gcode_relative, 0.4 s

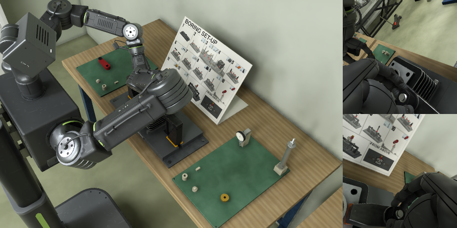R 463 -98 169, -1 0 -100, 89 -46 -1, 19, tips 13 23 104, 20 52 105, 4 56 106, -8 35 47, -18 35 42. L 465 89 168, 0 0 -100, 33 94 0, 20, tips 13 -23 105, 20 -57 105, 5 -54 105, -8 -35 47, -18 -35 43. Base. Camera -61 -804 1162, 40 51 -76, 79 -61 0

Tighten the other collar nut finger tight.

T1 G91 G1 X0.0 Y0.5 Z-1.3 A0.2 B-0.1 C40.1 S31.9
T1 M100 (thumb) 0.0 -5.6 0.0
T1 M100 (index) 0.0 7.8 0.1
T1 M100 (middle) 1.0 6.3 -0.7
T1 M100 (ring) 0.2 -0.6 5.2
T1 M100 (little) -0.3 -2.0 4.1
T2 G91 G1 X-0.3 Y0.6 Z-0.2 A0.1 B-0.3 C39.8 S32.0
T2 M100 (thumb) -0.9 6.1 0.1
T2 M100 (index) 0.1 -3.7 0.0
T2 M100 (middle) 0.0 -7.0 0.1
T2 M100 (ring) 0.2 0.7 6.7
T2 M100 (little) 0.7 2.2 5.1
